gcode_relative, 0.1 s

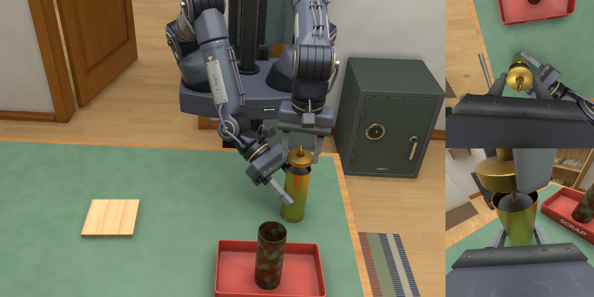R 620 77 911, 60 65 -46, 73 -68 0, 55. L 618 75 1025, 1 0 -100, -26 -97 0, 57. Base. Camera 1414 -120 1623, -81 2 -59, 2 100 1

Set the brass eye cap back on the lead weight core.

T1 G91 G1 X0.0 Y0.0 Z0.0 A0.0 B0.0 C0.0 S49.4
T2 G91 G1 X0.1 Y0.1 Z-2.2 A0.0 B0.0 C0.0 S47.2
